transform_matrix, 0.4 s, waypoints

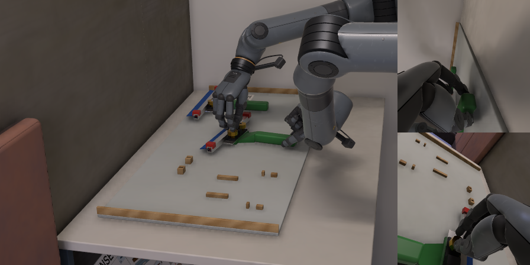R 663 -202 58, 2 6 -100, 38 92 6, 5, tips 17 36 124, 24 57 125, 6 58 125, -13 40 67. L 521 -211 25, 69 -12 -72, -2 98 -18, 10, tips 14 -28 123, 25 -64 125, 6 -45 63, -14 -43 56. Camera 238 1329 650, 30 -88 -36, -95 -30 -5
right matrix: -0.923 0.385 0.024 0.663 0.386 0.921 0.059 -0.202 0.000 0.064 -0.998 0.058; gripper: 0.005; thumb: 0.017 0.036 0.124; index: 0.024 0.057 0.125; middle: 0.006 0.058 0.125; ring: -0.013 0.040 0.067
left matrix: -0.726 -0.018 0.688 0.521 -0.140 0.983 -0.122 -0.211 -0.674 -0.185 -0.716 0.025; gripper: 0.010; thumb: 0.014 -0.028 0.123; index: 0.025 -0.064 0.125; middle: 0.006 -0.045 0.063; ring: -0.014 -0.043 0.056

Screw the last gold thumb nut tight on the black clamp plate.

right matrix: -0.922 0.386 0.023 0.666 0.387 0.920 0.058 -0.205 0.001 0.063 -0.998 0.045; index: 0.025 0.057 0.125
left matrix: -0.730 -0.016 0.684 0.521 -0.129 0.985 -0.115 -0.210 -0.671 -0.172 -0.721 0.020; gripper: 0.000; thumb: 0.020 -0.056 0.113; index: 0.023 -0.035 0.112; ring: -0.013 -0.043 0.056
